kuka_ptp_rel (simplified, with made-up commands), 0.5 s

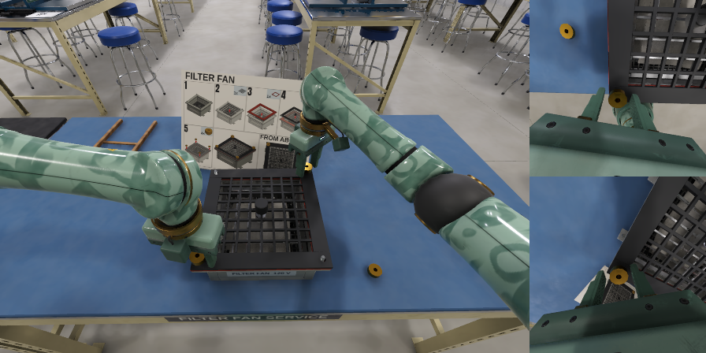R joints 72 10 -51 64 101 -135 -132, 586 -110 131, 0 0 -100, -67 74 0, 44. L joints 97 38 -102 130 112 -97 112, 343 126 129, 0 0 -100, -19 -98 0, 44. Torso joints 333. Base. Head 0 46. Camera 149 0 550, 69 0 -72, 0 -100 0

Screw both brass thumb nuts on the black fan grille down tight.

R: PTP_REL {A1 -0.17, A2 0.16, A3 0.17, A4 0.40, A5 -0.43, A6 0.22, A7 11.30}
R: GRIP(0.0)
L: PTP_REL {A1 -1.48, A2 -0.12, A3 1.37, A4 -0.35, A5 0.58, A6 -1.82, A7 -10.91}
L: GRIP(19.1)
